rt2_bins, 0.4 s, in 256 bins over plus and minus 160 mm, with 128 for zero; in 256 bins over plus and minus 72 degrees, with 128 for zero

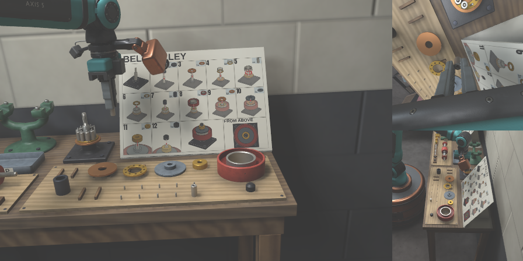R 714 132 158, 0 -1 -100, 84 54 0, 12. Camera 195 -633 418, 69 63 -36, 66 -75 -5

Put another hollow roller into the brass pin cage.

0 126 180 124 128 128 128 255
